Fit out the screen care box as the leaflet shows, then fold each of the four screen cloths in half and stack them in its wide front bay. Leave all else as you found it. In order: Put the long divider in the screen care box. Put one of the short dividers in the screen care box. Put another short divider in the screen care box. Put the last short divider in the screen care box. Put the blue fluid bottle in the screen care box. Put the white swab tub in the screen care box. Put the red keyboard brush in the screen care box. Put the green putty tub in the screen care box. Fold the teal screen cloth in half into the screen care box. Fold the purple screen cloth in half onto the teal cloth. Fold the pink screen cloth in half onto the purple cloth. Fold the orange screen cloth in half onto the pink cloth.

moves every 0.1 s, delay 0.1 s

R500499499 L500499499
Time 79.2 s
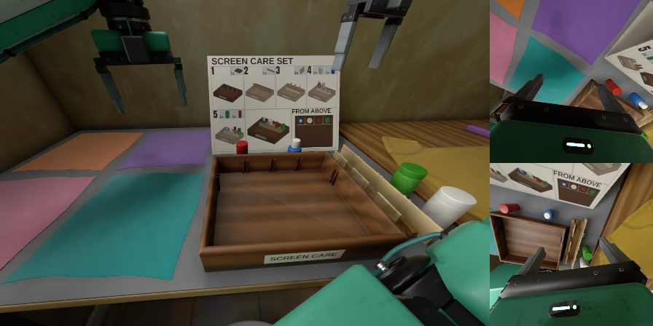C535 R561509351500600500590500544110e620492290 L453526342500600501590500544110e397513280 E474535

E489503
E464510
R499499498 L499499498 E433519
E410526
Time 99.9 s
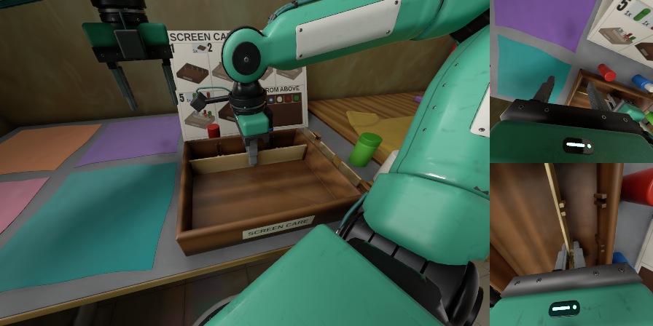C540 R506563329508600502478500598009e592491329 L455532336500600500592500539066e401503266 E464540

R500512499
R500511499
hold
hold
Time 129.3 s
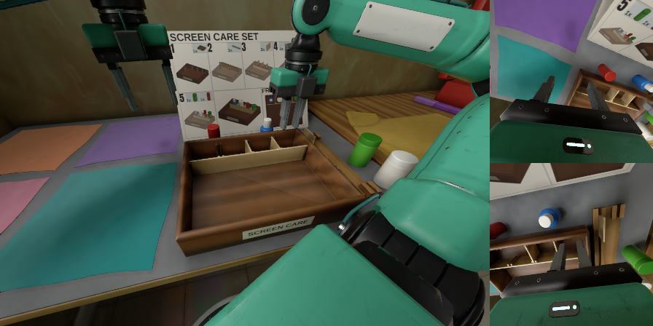C540 R535550349499600500597501523022e623521325 L455532336500600500592500539066e400503265 E464540

R532506512e517521490
R518513506e511516494
R508511502e505508497
Re501501499
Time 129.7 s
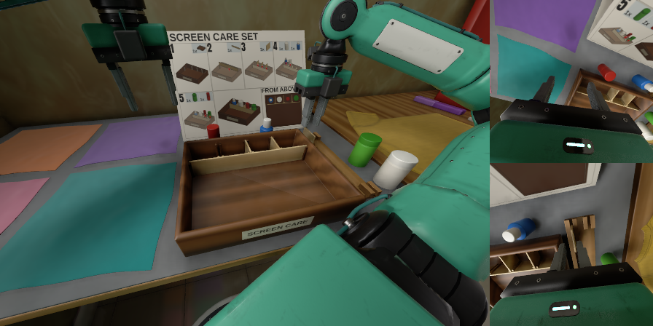C540 R547554354499600499598501522022e629529322 L455532336500600500592500539066e400503265 E464540

hold
hold
hold
hold
R500507499e501500498
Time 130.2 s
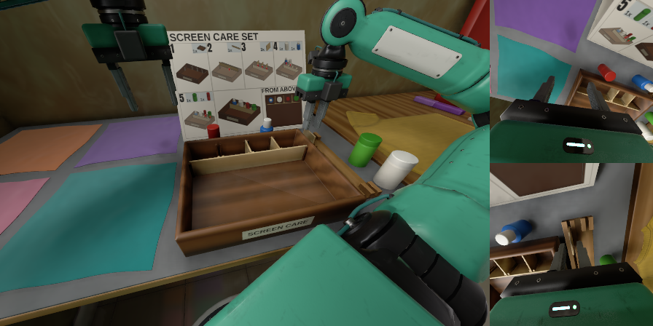C540 R547554354500600500598500522022e629529322 L455532336500600500592500539066e400503265 E464540

R500515499e503501496
R500518499e503500495
R500517498e503498494
R500510498e502498496
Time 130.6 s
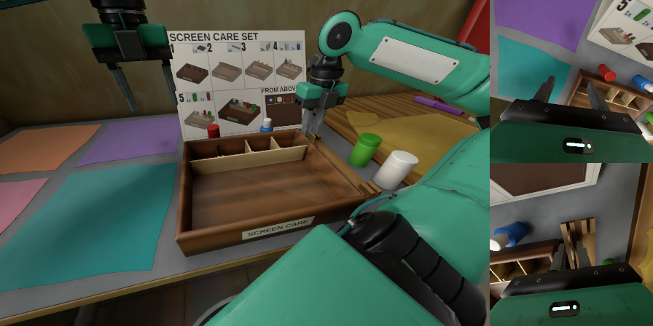C540 R547561354500600500598500522022e630529319 L455532336500600500592500539066e400503265 E464540

hold
R500499499
R500499499500500500478
hold
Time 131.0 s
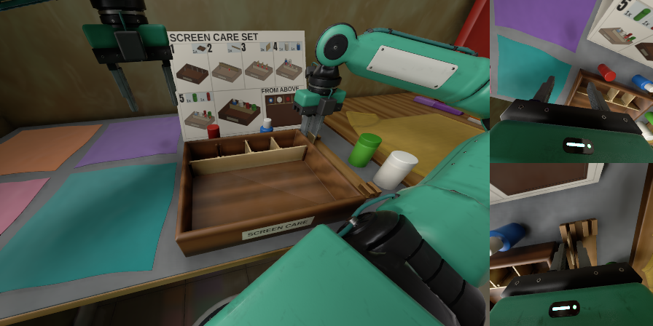C540 R547563354500600500598500522022e630529319 L455532336500600500592500539066e400503265 E464540

hold
hold
hold
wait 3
R500489499e497483492
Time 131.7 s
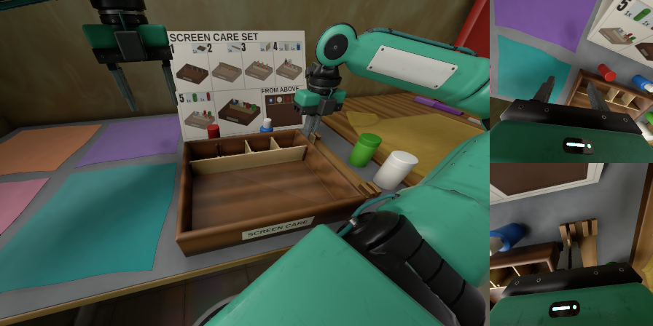C540 R547563354500600499598500522003e630529319 L455532336500600500592500539066e400503265 E464540

R499476499e494466484
R497462497e491462484
R492458494 L499499498
R476472489 L494500498
